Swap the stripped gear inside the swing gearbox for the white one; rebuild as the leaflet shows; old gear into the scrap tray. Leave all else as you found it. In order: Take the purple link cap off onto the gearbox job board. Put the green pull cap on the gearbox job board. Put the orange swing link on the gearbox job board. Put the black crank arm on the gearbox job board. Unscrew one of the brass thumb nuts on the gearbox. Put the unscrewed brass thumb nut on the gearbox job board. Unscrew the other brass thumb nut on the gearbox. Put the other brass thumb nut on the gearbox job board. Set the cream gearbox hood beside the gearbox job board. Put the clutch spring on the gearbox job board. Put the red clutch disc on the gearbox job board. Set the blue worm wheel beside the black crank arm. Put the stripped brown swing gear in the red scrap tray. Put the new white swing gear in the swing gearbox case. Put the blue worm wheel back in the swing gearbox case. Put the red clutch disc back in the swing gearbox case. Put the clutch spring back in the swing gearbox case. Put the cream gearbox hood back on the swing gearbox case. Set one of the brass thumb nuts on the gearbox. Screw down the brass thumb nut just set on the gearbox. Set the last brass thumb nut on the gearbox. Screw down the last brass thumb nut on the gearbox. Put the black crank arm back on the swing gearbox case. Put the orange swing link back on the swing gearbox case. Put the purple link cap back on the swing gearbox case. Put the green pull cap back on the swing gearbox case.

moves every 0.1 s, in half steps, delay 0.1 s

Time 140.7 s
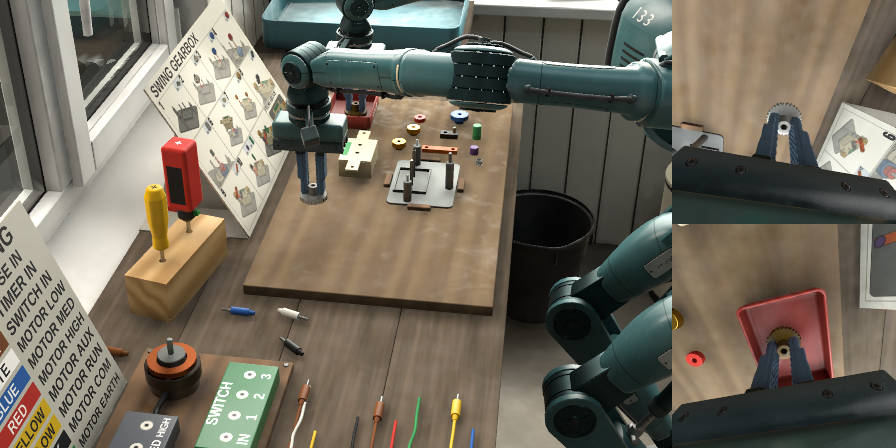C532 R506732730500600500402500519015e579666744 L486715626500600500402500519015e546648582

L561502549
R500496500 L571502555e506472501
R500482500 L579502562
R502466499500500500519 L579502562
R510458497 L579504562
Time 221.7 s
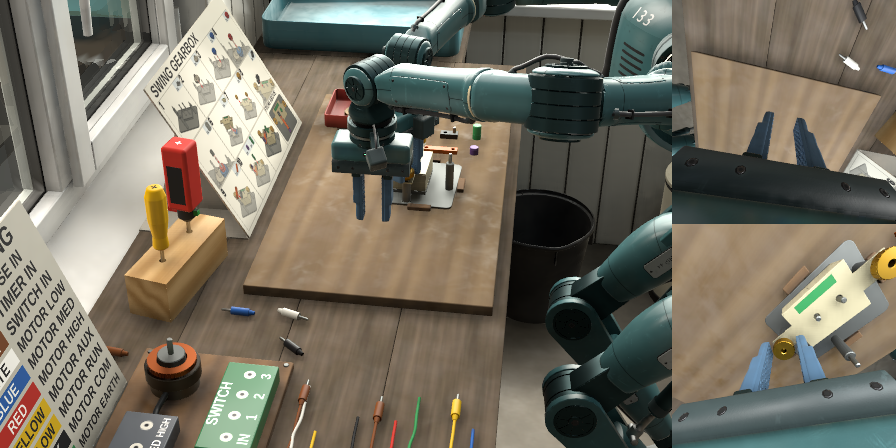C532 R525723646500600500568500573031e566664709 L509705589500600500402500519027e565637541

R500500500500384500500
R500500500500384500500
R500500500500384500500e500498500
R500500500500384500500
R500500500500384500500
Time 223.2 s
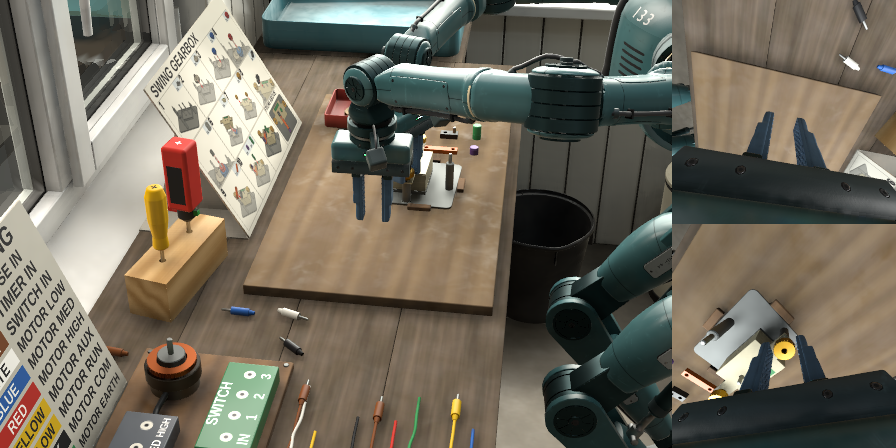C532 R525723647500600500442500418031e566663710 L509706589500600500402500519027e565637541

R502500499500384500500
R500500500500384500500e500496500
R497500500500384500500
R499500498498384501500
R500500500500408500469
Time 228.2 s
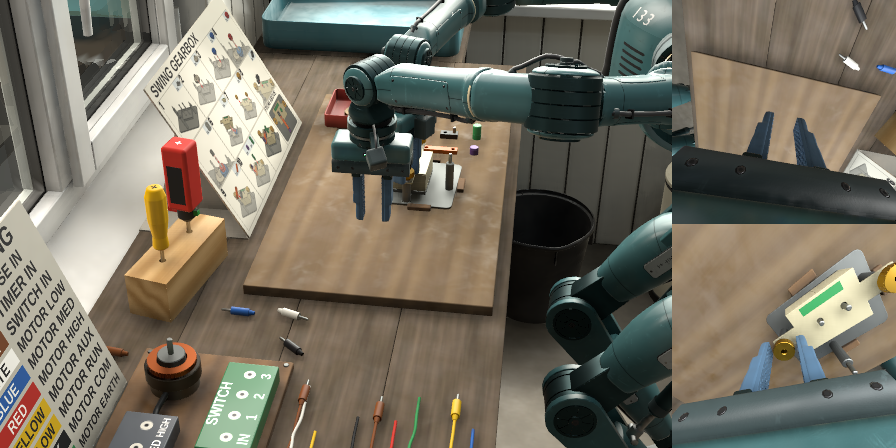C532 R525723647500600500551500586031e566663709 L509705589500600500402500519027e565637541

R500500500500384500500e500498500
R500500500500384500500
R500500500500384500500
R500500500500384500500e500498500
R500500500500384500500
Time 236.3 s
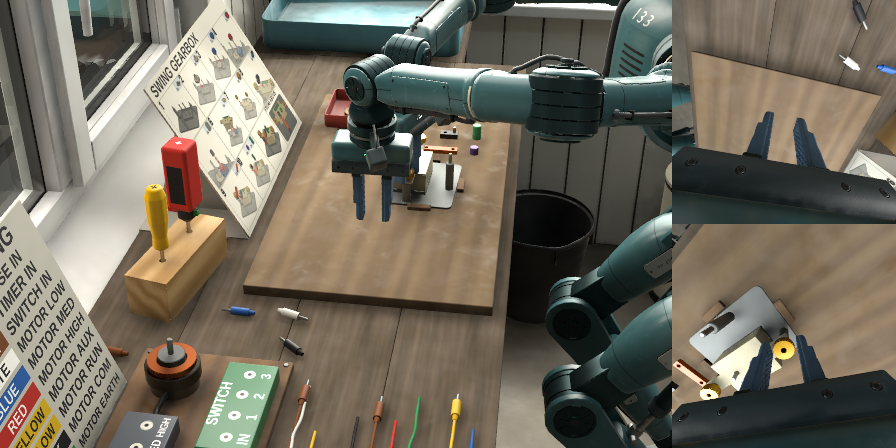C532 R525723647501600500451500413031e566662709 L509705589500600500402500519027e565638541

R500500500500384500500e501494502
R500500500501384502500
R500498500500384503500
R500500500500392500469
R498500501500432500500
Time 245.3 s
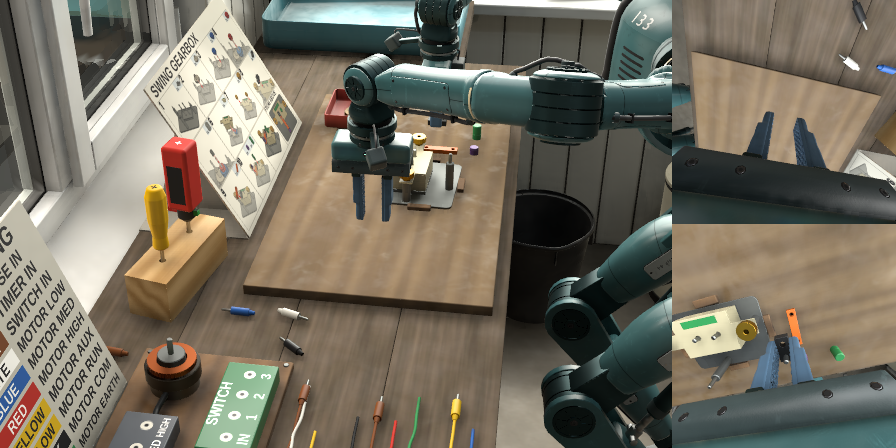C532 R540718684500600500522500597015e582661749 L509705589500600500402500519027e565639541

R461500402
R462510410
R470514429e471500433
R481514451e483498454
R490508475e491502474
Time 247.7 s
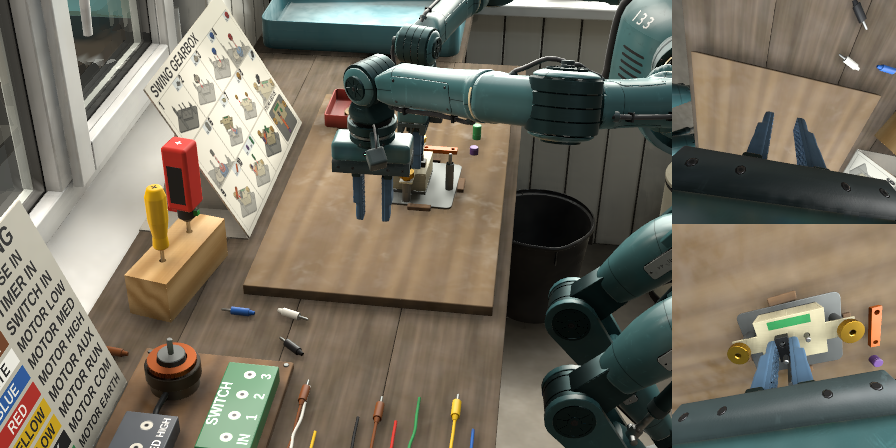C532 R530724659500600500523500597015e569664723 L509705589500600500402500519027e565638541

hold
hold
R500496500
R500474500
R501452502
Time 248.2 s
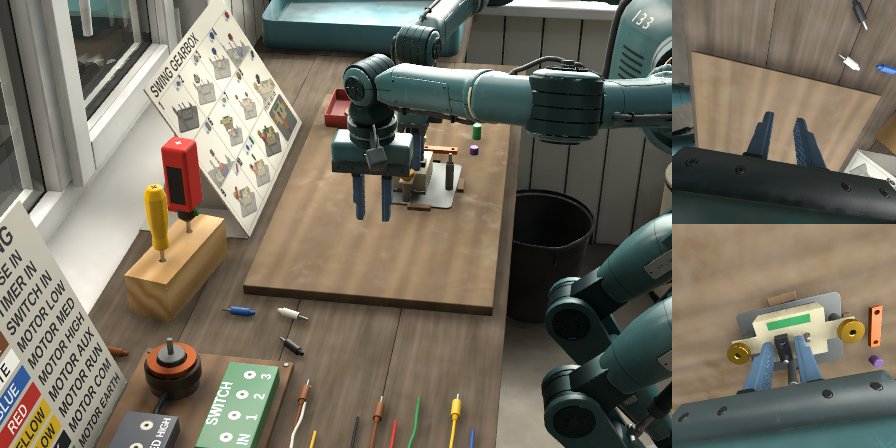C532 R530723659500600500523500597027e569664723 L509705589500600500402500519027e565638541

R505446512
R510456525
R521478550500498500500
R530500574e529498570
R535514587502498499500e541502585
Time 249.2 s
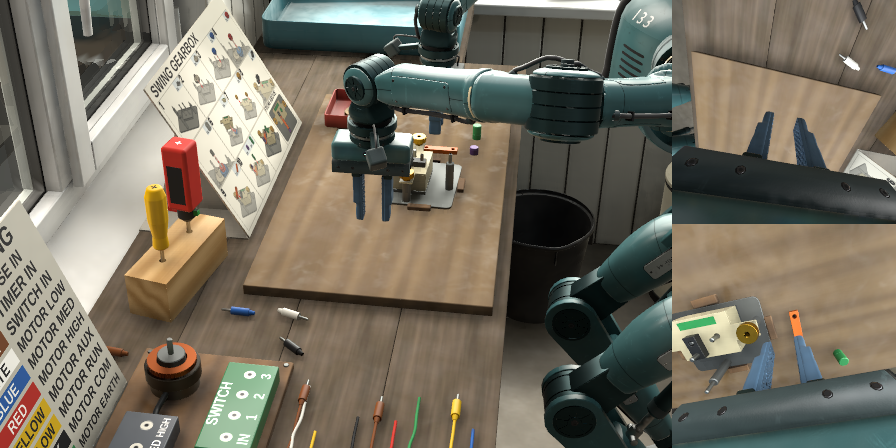C532 R541722687500600500520500598027e582663748 L509705589500600500402500519027e565638541

R509536521e513514515
hold
hold
hold
R500522500e497502497 Le496490501
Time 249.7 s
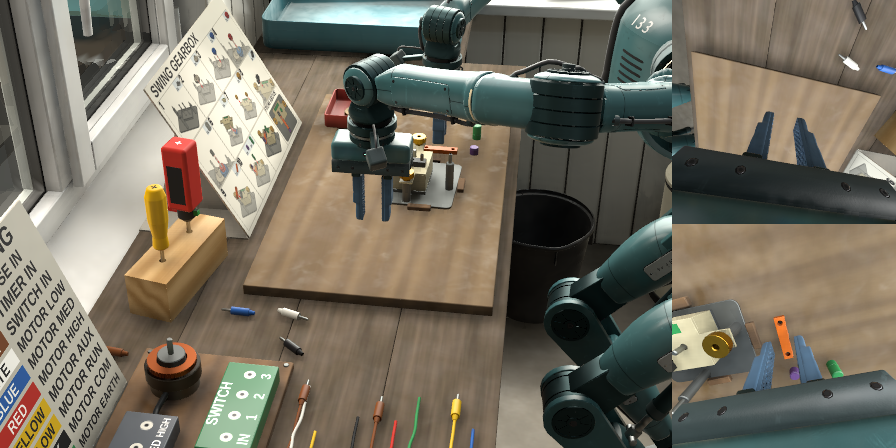C532 R543728691499600500519500598027e585666752 L509705589500600500402500519027e565639541

R500542500499500498500
R500538500
R500522500
hold
hold
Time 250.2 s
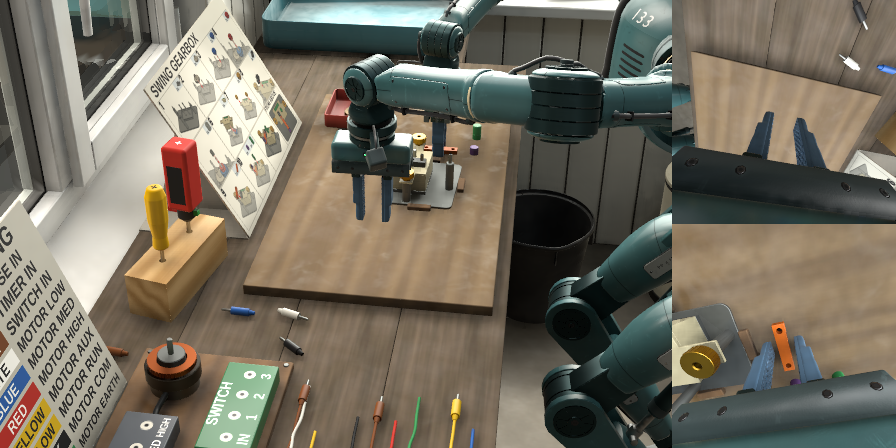C532 R543735691500600500519500598027e585668752 L509706589500600500402500519027e565638541

R500500500500500500473
hold
hold
hold
R500498500
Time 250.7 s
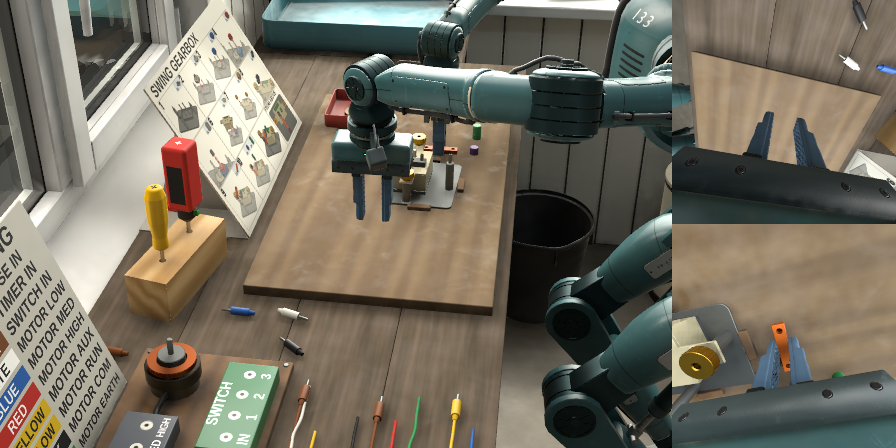C532 R543735691500600500519500598013e585668752 L509705589500600500402500519027e565638541

R500488500
R500470497
R500444490
R496424480500502500500
R496424464
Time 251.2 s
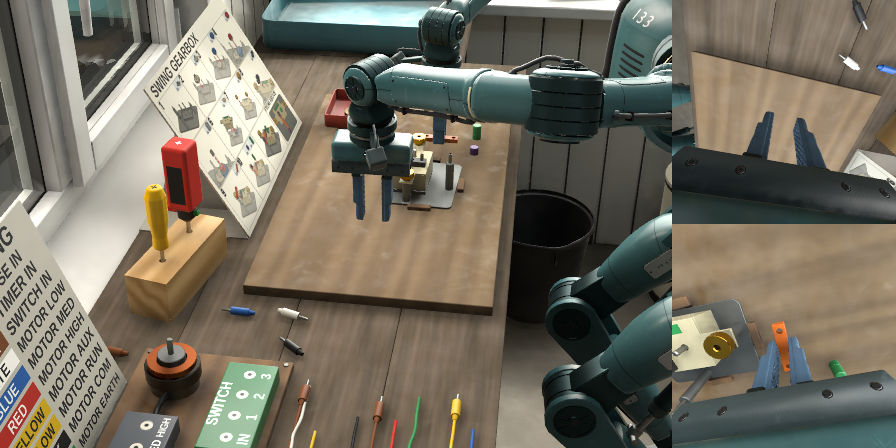C532 R543727689500600500520500598013e585666752 L509705589500600500402500519027e565638541

R494438448502502499500e470466463 Le502500499
R491460432502502499500e460472445
R487476418500502500500
R486488408500502500500
R488492406500502500500
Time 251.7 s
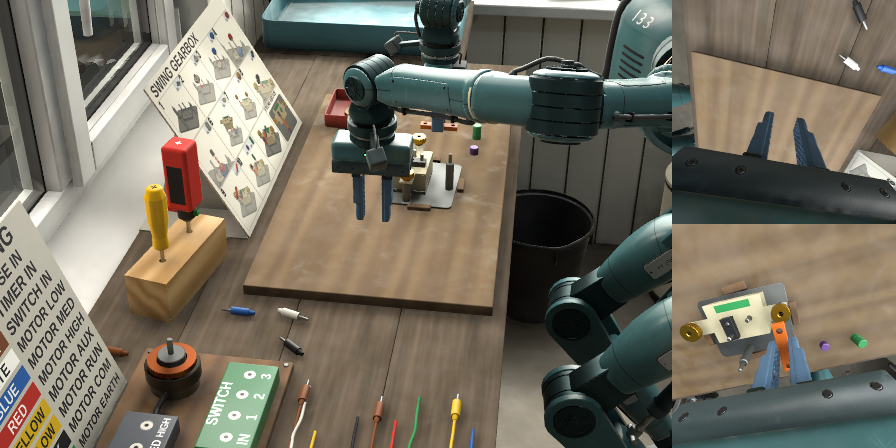C532 R540715672501600500522500598013e576659741 L509705589500600500402500519027e565638541

R491500422
R493504447498502501500
R496504470
R499502486
hold
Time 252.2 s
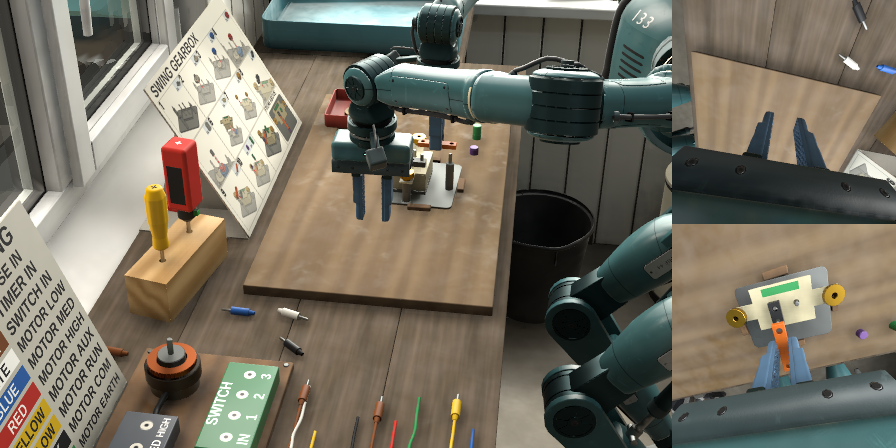C532 R538715657500600500523500597013e569659725 L509705589500600500402500519027e565638541

hold
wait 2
R497504500
R497508500
R499514498
R500518500
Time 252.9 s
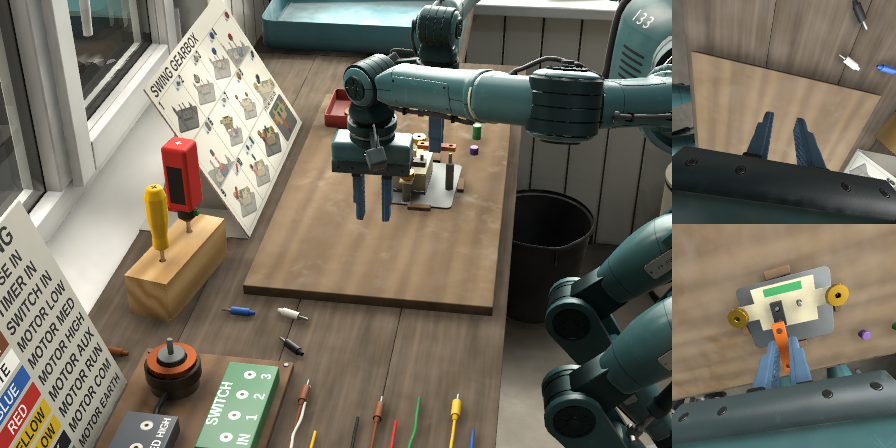C532 R538715657500600500523500597013e569660725 L509705589500600500402500519027e565638541

R500524500
R498524501
R500520500
R500512500
hold
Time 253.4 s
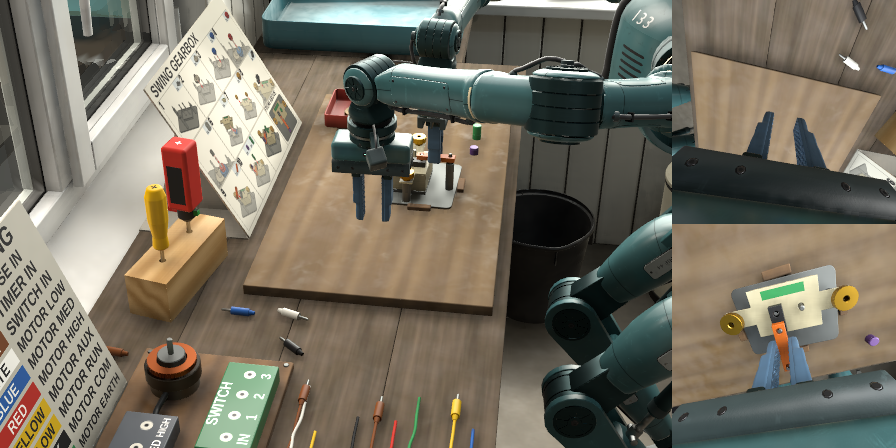C532 R538721657500600500523500597013e569663725 L509705589500600500402500519027e565638541

hold
R500502500500500500512 L516508526512498498473
L532516551522494495500
L544522570531492493500
R500496500 L549522579535492495500
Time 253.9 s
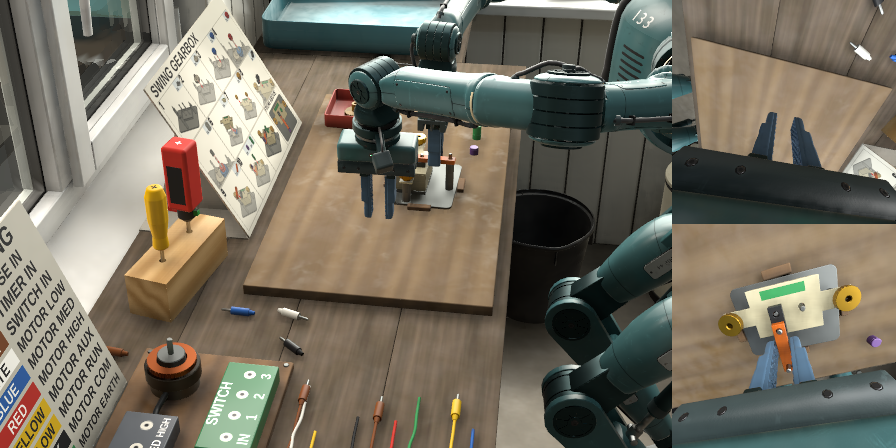C532 R538722657500600500523500597021e569663725 L512707594501600508401500517015e565640540

R500478500 L550522583537490495500e509518482
R501460502500500500507 L552522582537490495500
R505456509 L552522582537490495500
R514464520e509472524 L552522582539490497500
R525488537e516488541 L550520583539490497500
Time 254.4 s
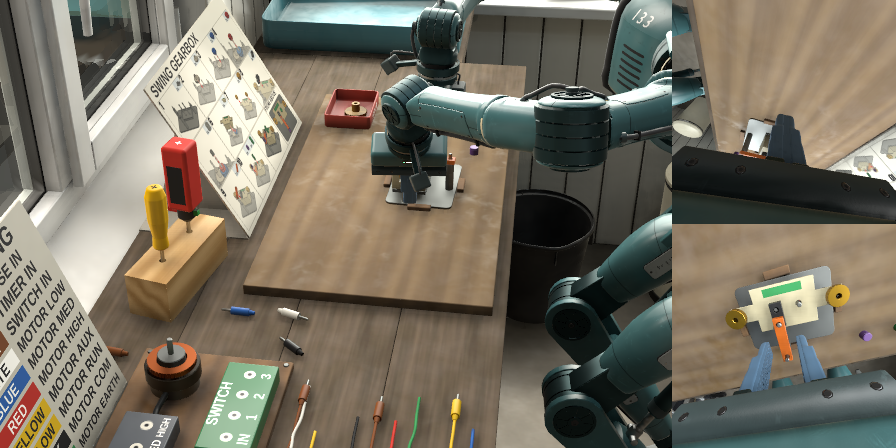C532 R538715657500600500523500597032e570660726 L525713616503592539400500509000e567645536

R536512553e524506558 L549520582537492498500
R544534570e534518573 L543518571533492499500
R552540579e542516579 L533514556526494500500
R554542582 L519506533516496500500
R553542581
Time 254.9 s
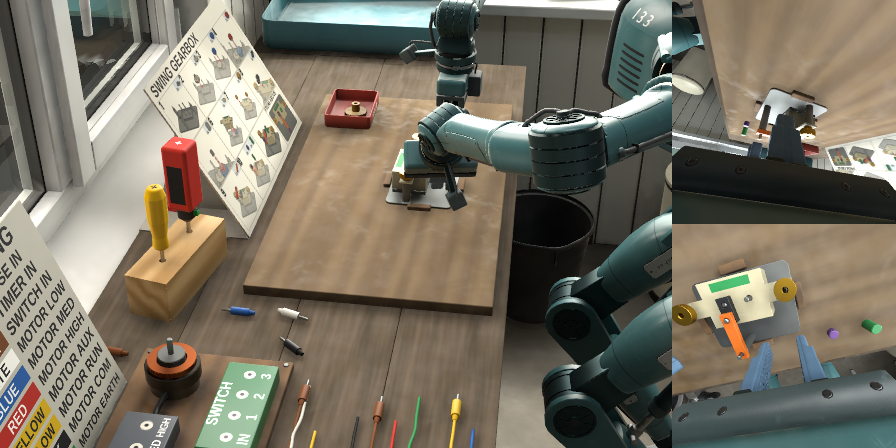C532 R548718672500600500523500597032e577660742 L537718635501576565400500502000e566652535

R546534569
R535526552
R518516529
R506506511
hold
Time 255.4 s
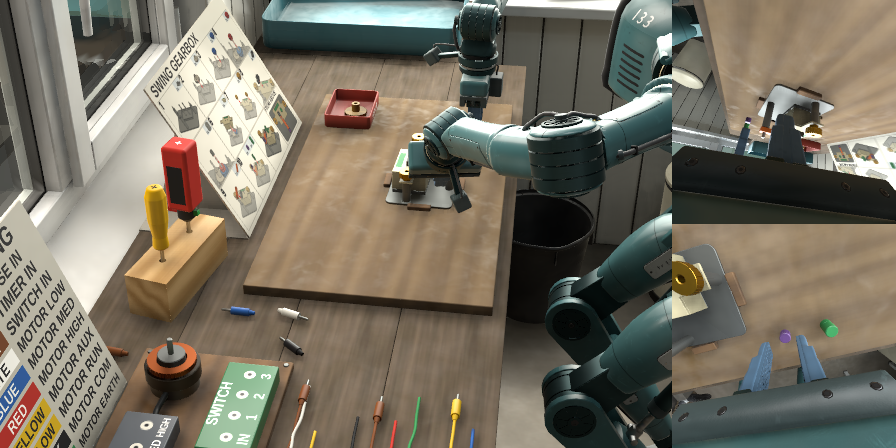C532 R558726688500600500523500597032e589664756 L538718637500575567400500501000e566653535

hold
R499514498 L500512518500502500500
R499530498 L499524540
R500536500 L498532548500504500500
R500528500 L498536545500504500500
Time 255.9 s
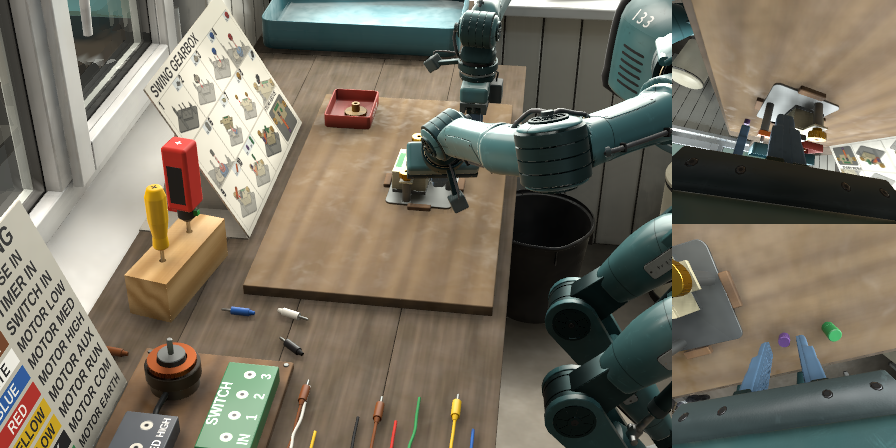C532 R559730688501600500523500597032e589666756 L537721640501575567400500502000e563653539

R500520500 L499540534500504500500
R500514500501500502468 L501542523
L499538511500502500500
L500530503
L500516500
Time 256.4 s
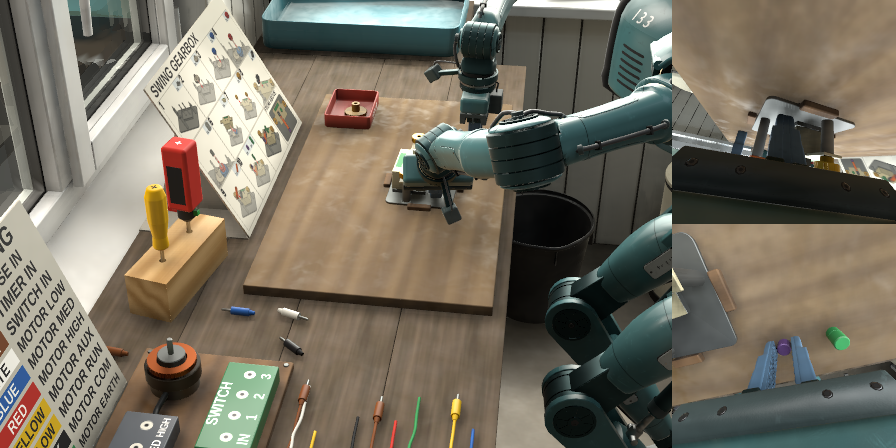C532 R559735688500600501523499597016e589669756 L537731648503575567400500505000e556658547

hold
L502516499499500498500
R497498500
R497488500
R497474500
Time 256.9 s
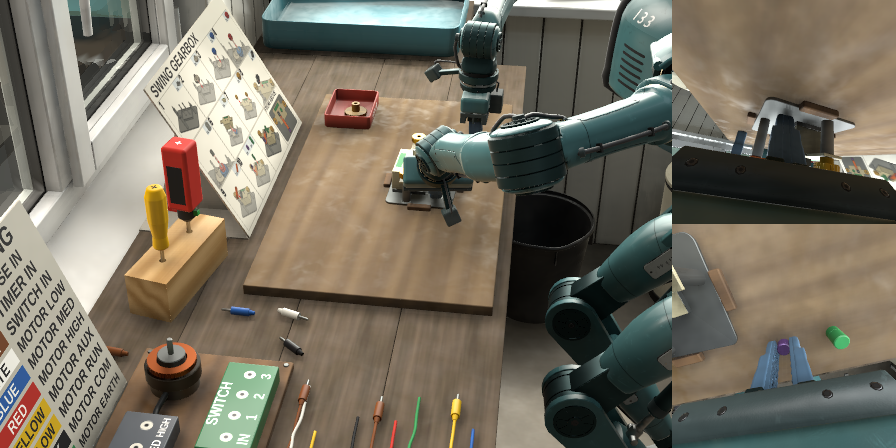C532 R559734688500600501523499597015e589668756 L537731648503574568400499505000e556659547

R495460491
R489450478e482472484
R480452457e467472470
R472458440e454478447
R465462425e447484432
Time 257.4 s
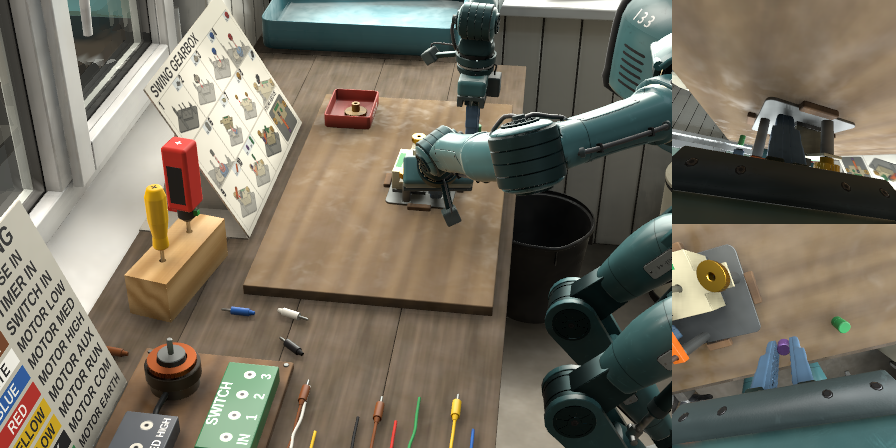C532 R556723681500600500523500597015e585663752 L537731648503574568400499505000e556659547

R460460416e446482425
R462466415e453482420
R463472420e461484424
R471486436e472492438
R478496454e483496457
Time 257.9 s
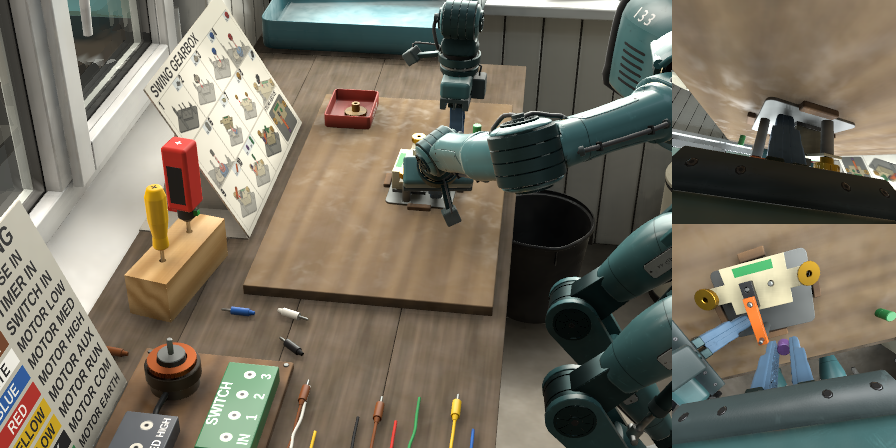C532 R546714660500600501523499597015e572659732 L537731648503574568400499505000e556658547

R487502475
R493502488
hold
hold
hold
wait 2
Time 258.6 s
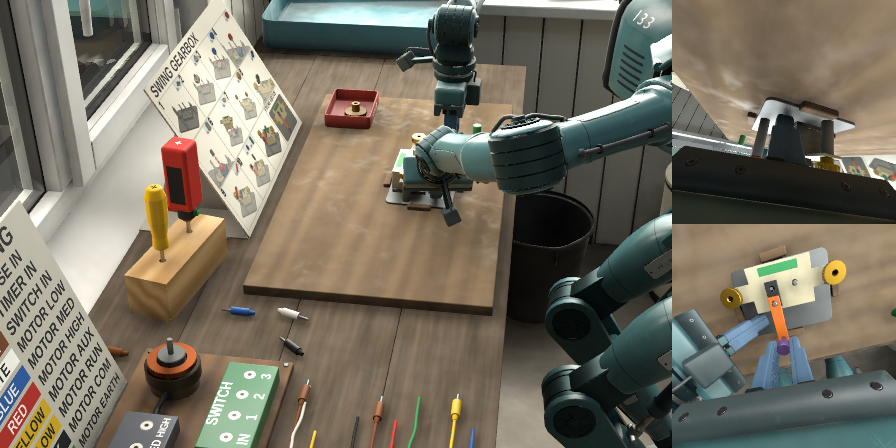C532 R544714655500600500523500597015e570658726 L537731648503574568400499505000e556659547

R498502501
hold
hold
R498502501
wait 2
R499504498
R499508498
R499516498
R497520500
R497520500
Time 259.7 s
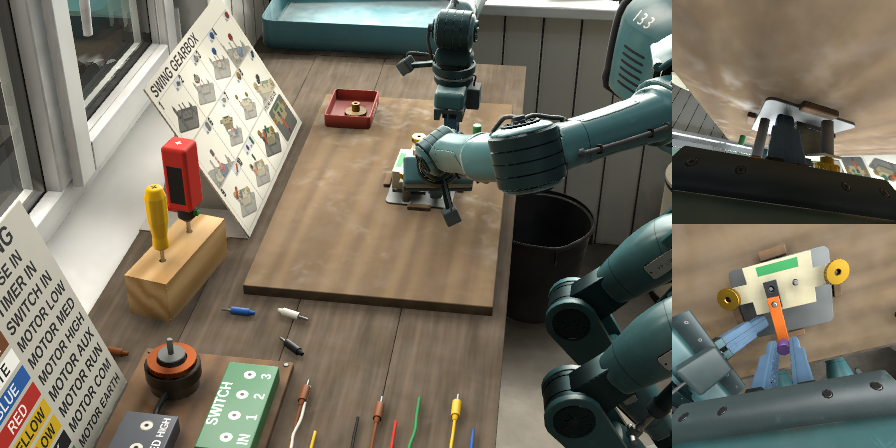C532 R544717655500600501523500597015e569659726 L537731648503574568400499505000e556659547

R497516500
R498516501
R498518501
hold
hold
R498506501
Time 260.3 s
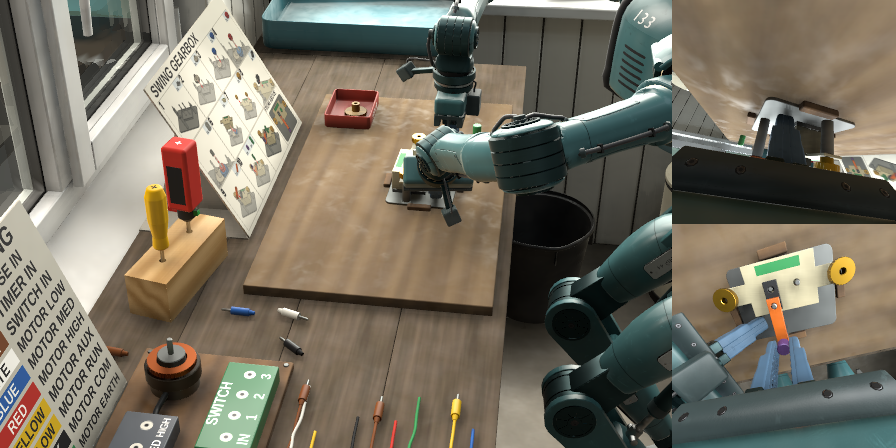C532 R544719655500600500523500597015e569661726 L537731648503574568400499505000e556659547

R498498501
R498496501
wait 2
R498498501
R497500500500500500512
hold
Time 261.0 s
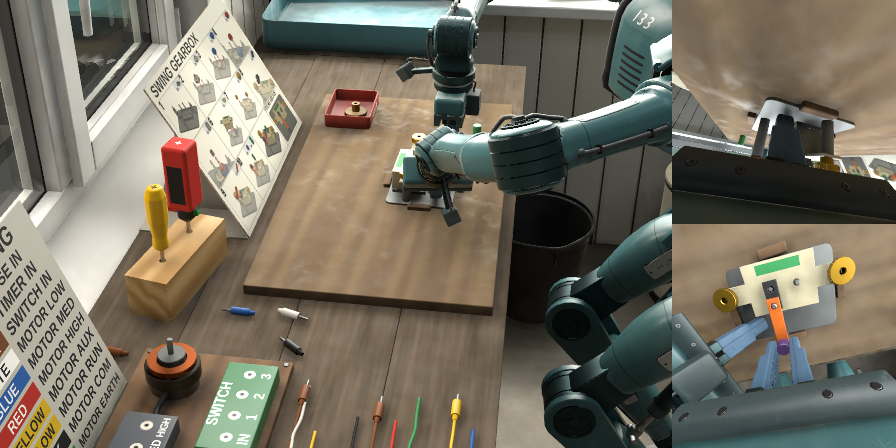C532 R544719655500600500523500597015e569661726 L537731648503574568400499505000e556659547

hold
hold
R498500501
R498488501
R500474503500500500503
R503466510
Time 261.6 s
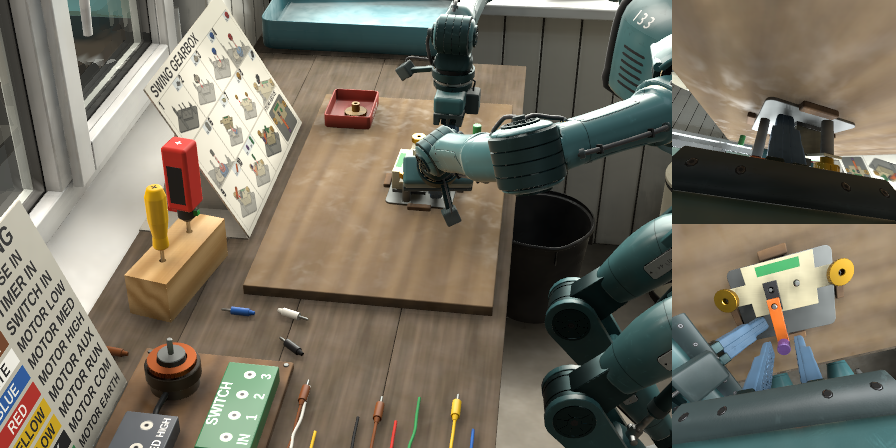C532 R544717655500600500523500597027e569660726 L537731648503574568400499505000e556659547

R508466522
R515484544
R522504565
R527520584e540504581
R532528593
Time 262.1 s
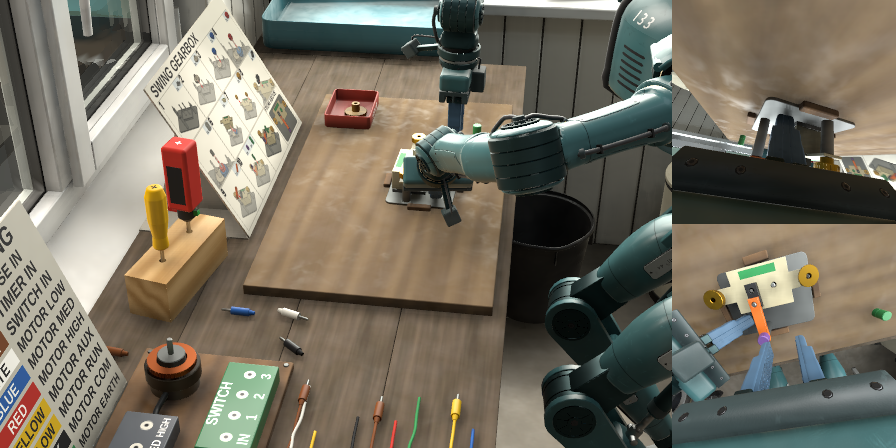C532 R547712664499600500523500597030e573658734 L537731648503574568400499505000e556659547

R534530599
R535532600
R534530599
R533530594499500498500
R527526581
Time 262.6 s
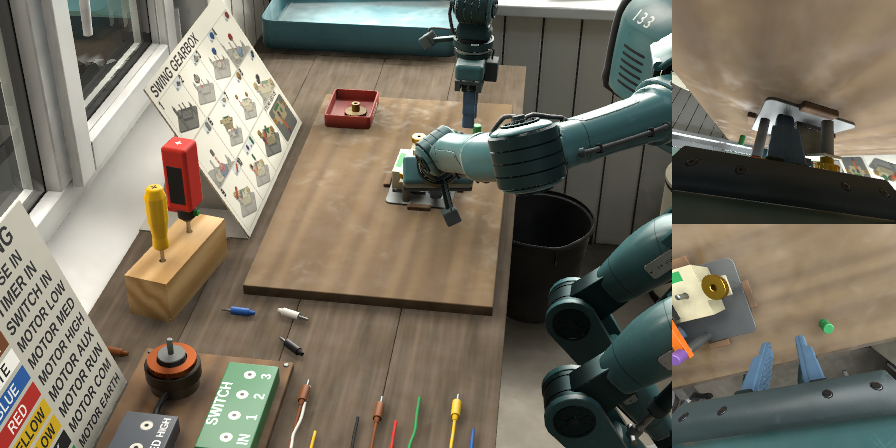C532 R557719689499600500523500597030e590662757 L537731648503574568400499505000e556659547

R521520563e554502538
R511510535
hold
hold
hold
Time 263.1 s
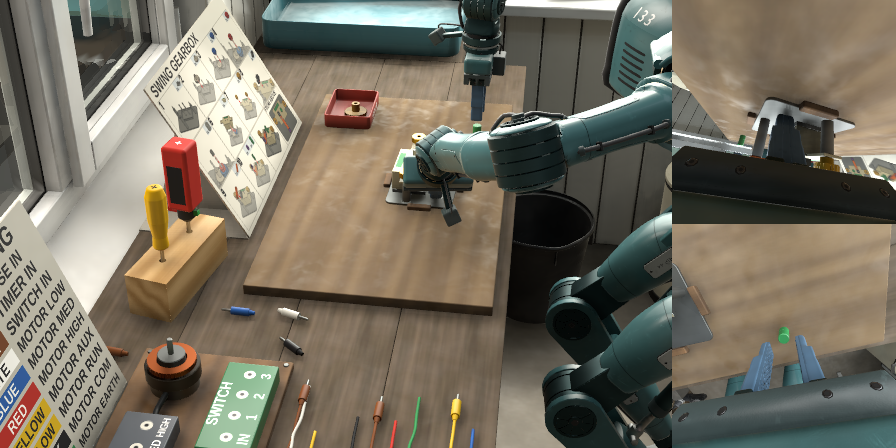C532 R562723703500600499523501597030e602663766 L537731648503574568400499505000e556659547

hold
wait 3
R499516498
R499530498
R500534500
R498528501
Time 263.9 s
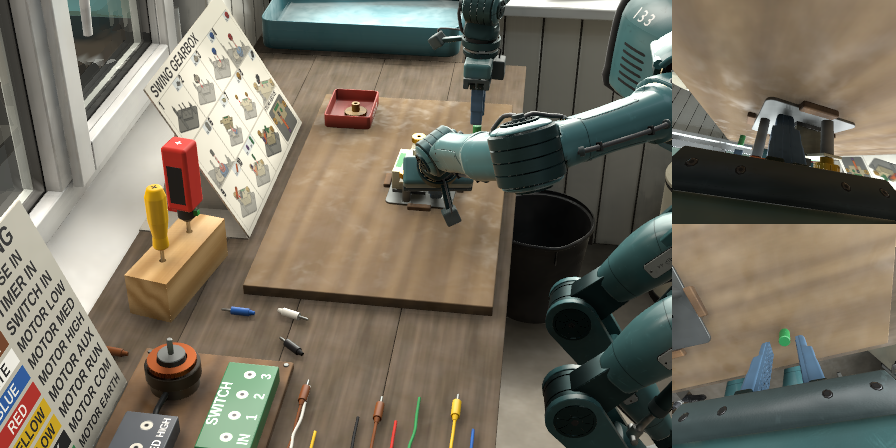C532 R561726703500600500523500597030e601664766 L537731648503574568400499505000e556659547

R498520501
R500514500
hold
R497504500
R497502500500500500470
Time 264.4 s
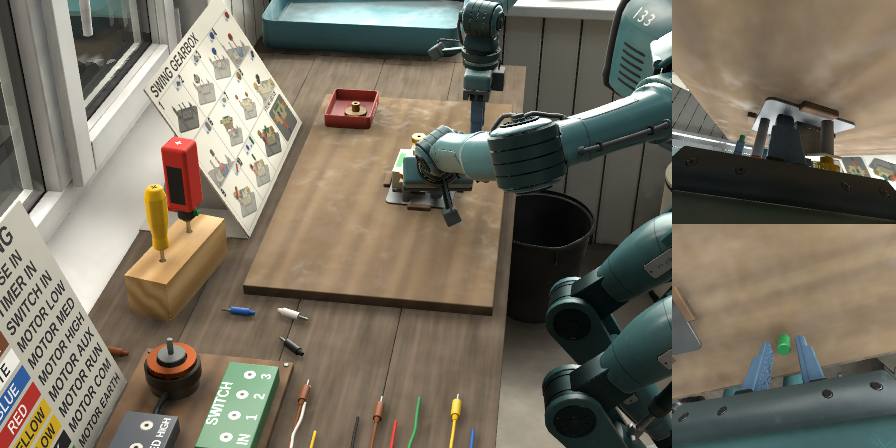C532 R562731703500600500523500597030e601666766 L537731648503574568400499505000e556659547

hold
hold
hold
R498498501
R498488501
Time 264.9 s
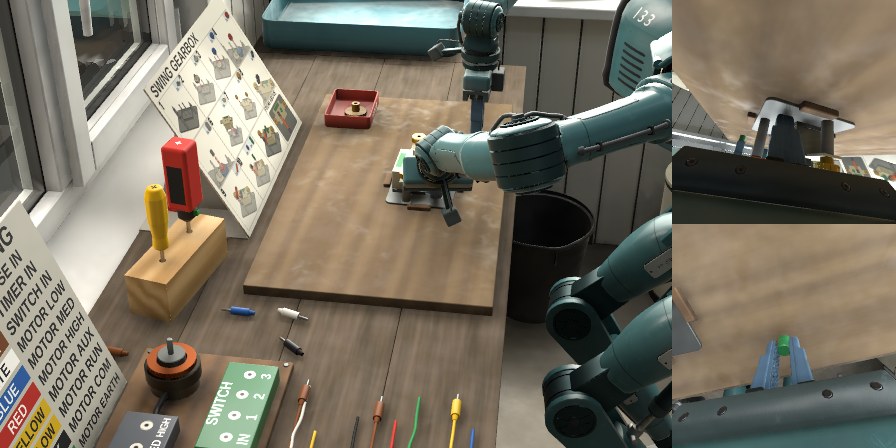C532 R561731703500600500523500597014e601666766 L537731648503574568400499505000e556659547

R497476500
R491462492
R484454480
R468456464
R453466448e440478456
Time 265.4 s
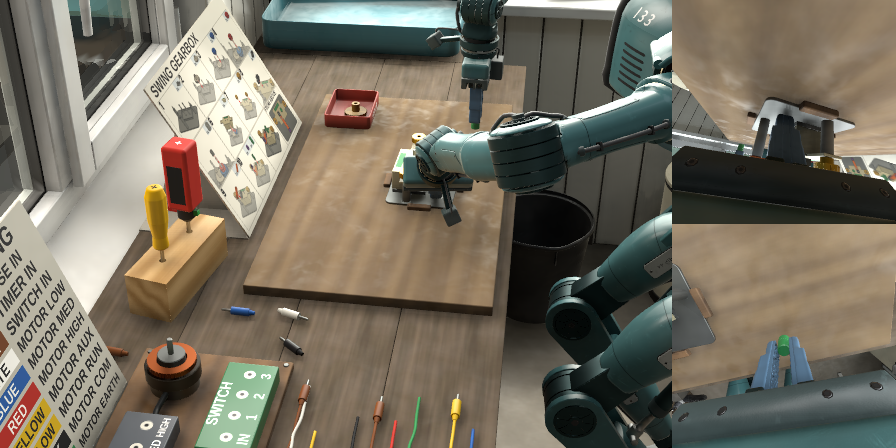C532 R560723701500600500523500597014e599663765 L537731648503574568400499505000e556659547

R441470434
R435470427
R431470422
R430474421
R432486424
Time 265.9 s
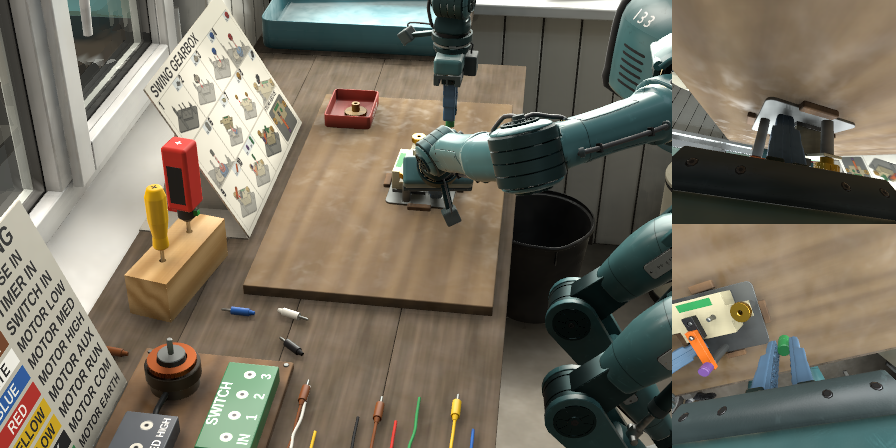C532 R547715686500600500523500597014e582659749 L537731648503574568400499505000e556659547

R436496428
R449506444
R466512461
R481512480
R490508490
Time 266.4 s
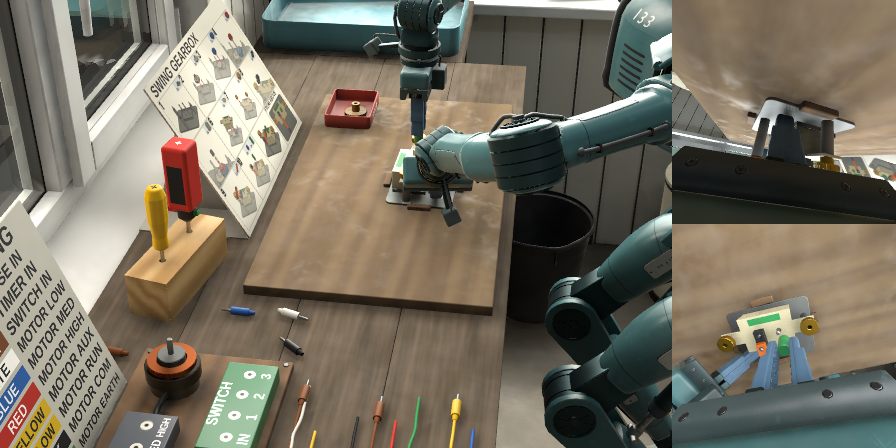C532 R531713667500600500523500597014e571659730 L537731648503574568400499505000e556659547

hold
hold
hold
hold
R497506503
R498510504e499498498
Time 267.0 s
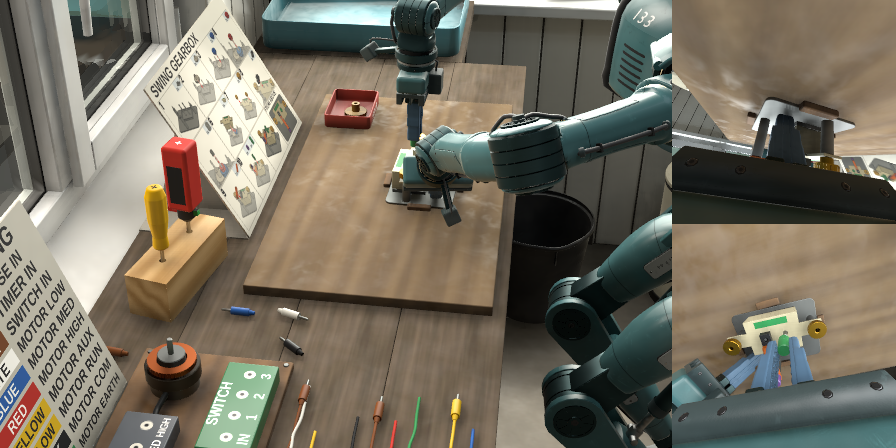C532 R530714666500600500523500597014e571660729 L537731648503574568400499505000e556659547

R500516503
R498520501
R498522501
R497518500
R499516498
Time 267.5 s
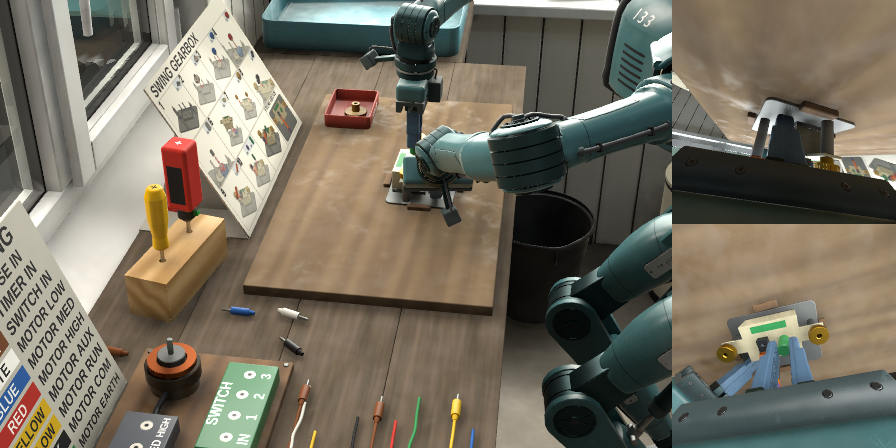C532 R530719667500600500523500597014e571661729 L537731648503574568400499505000e556659547

R498516501
hold
R498516501
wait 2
R498506501
R498496501
hold
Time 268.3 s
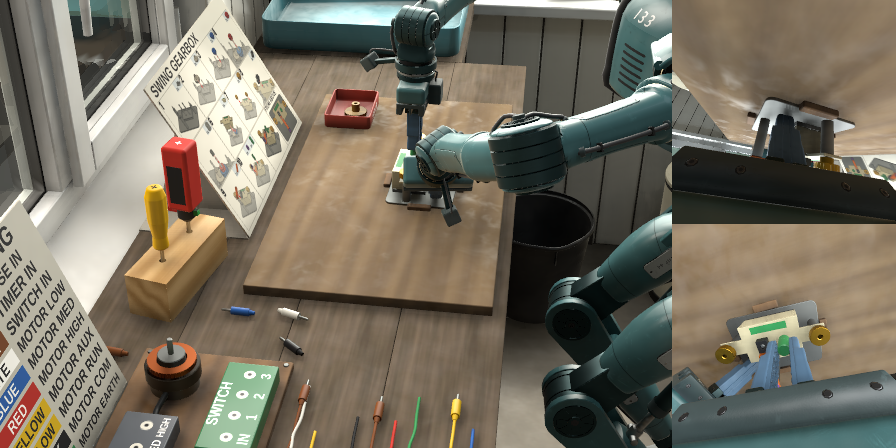C532 R530719666500600500523500597014e571661729 L537731648503574568400499505000e556659547

hold
L496500493
R497500500500500500512 L492484484496500498532
L487466475490502500500
L483454467484504503500
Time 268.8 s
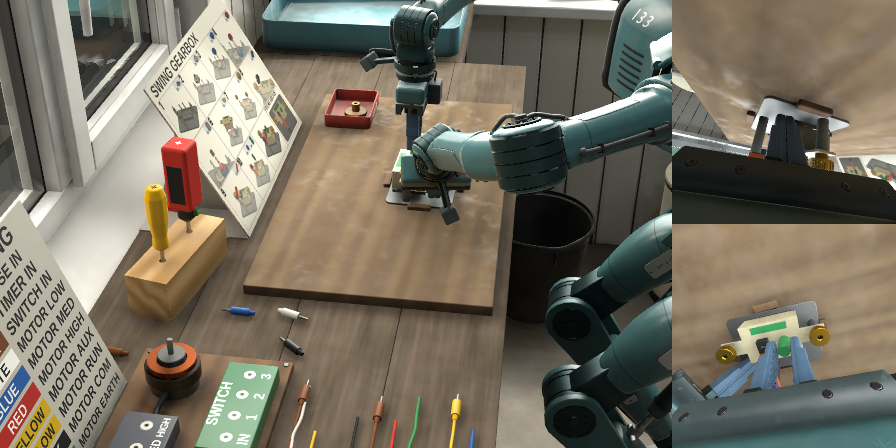C532 R529719666500600500523500597017e571661729 L536730647504575567400500505000e557658546

L476456455478506502500
R500498500 L468462439476506502500
R500484500 L459468422471508503500
R503466500500500500540 L453470412467508504500
R507448505500500500540 L450472407464508504500
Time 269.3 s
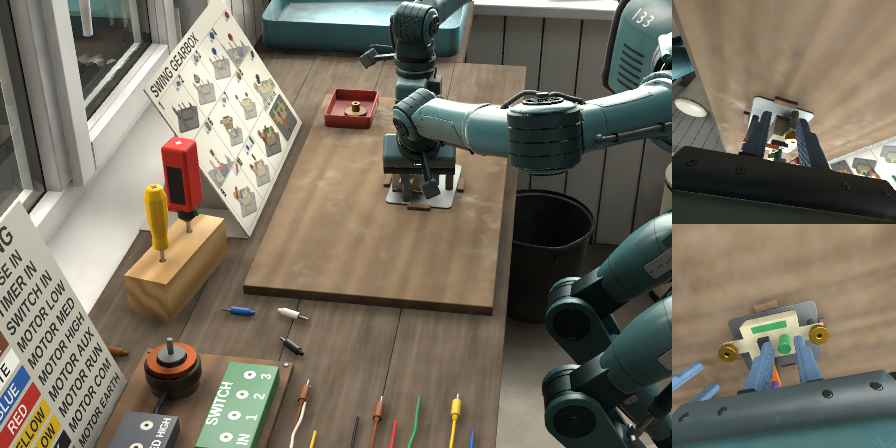C532 R529716666500600500523500597027e571661729 L528718631505588548401500511032e560649542

R514438511502500499540e506462511 L450472404465508505500
R526436523502500499539 L450472404465510505500e508468501
R541442534 L449472403465510505500
R551442543500500500500 L448470405465508505500
R554444547 L451472408467508507500
